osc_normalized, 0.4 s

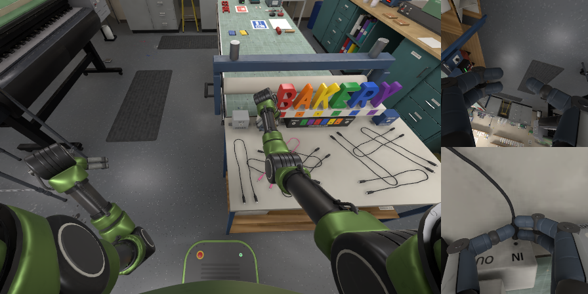R 727 -248 34, 5 7 -100, -7 100 7, 1, tips 0 -9 126, 12 9 131, -12 11 131. L 426 483 164, 48 -11 -87, -11 98 -19, 31, tips 0 25 130, 12 -24 131, -12 -24 131. Base. Head 0 55. Camera 107 1 750, 57 0 -82, 0 -100 0

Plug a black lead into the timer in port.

[0.070, 0.005, 0.010, 0.000, 0.000, 0.000, 0.99, 0.000, 0.000, 0.000, 0.000, 0.000, 0.000, 0.000, 0.000, 0.000, -0.002, -0.002, 0.002, 0.000, 0.000, 0.000, 0.50, 0.000, 0.000, 0.000, 0.000, 0.000, 0.000, 0.000, 0.000, 0.000, 0.000, 0.000, 0.000, 0.000, 0.000]
